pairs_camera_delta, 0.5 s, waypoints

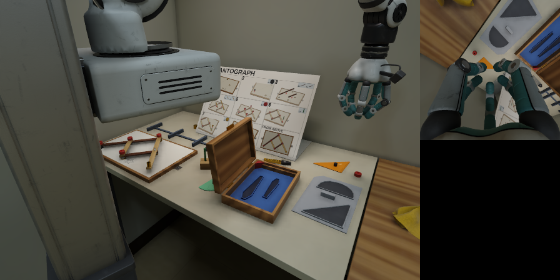R 430 -82 701, 2 90 43, -65 -32 69, 32, tips 0 -24 147, 23 -8 147, 14 19 147, -14 20 146, -23 -7 146. Base. Camera 1266, -2 -90 -43

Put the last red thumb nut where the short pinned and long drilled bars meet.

position x=+75 y=+68 z=+70 rotation rx=+0.1 ry=+0.2 rz=-0.3 grip=+1 thumb thumb_x=+0 thumb_y=+1 thumb_z=+0 index index_x=+0 index_y=+0 index_z=+0 middle middle_x=+0 middle_y=-1 middle_z=+0 ring ring_x=+0 ring_y=+0 ring_z=+0 little little_x=+0 little_y=+0 little_z=+0 | base forward=+0 left=+0 turn_left=+0.0
